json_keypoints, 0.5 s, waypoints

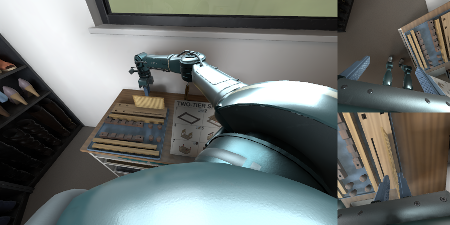R 616 -345 165, 0 0 -100, 65 -76 0, 20. L 526 169 436, 0 0 -100, 0 -100 0, 110. Base. Head -42 47. Camera 89 -53 610, 51 -46 -73, -67 -74 0
{"right": {"points": [615.7, -344.9, 285.4, 603.2, -329.5, 165.3, 629.2, -360.2, 165.4]}, "left": {"points": [526.5, 169.1, 555.7, 526.4, 104.1, 435.7, 526.4, 234.1, 435.6]}, "base": [0.0, 0.0, 0.000], "head": [-0.733, 0.820]}

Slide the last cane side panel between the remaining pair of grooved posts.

{"right": {"points": [616.2, -344.9, 230.7, 603.4, -329.5, 110.7, 629.4, -360.2, 110.7]}, "left": {"points": [526.4, 169.3, 555.9, 526.4, 104.2, 435.9, 526.3, 234.2, 435.9]}, "base": [0.2, 0.1, 0.000]}
